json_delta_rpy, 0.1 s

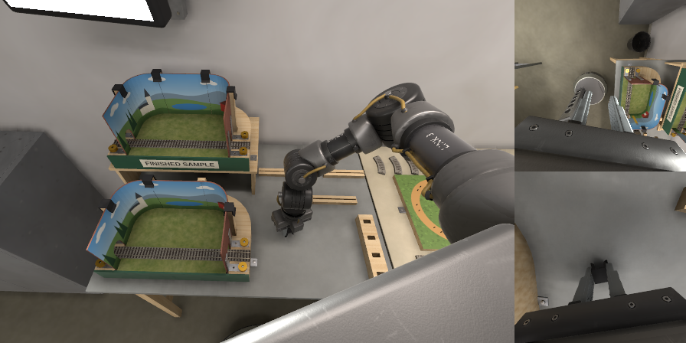R 411 -239 21, 0 0 -100, 2 -100 0, 23. L 330 400 498, 0 0 -100, 82 -57 0, 31. Base. Head -20 52. Camera 121 -26 770, 58 -21 -79, -34 -94 0

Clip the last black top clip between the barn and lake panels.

{"right": {"position": {"x": 0.0, "y": -0.1, "z": 7.3}, "grip": 0.00}}
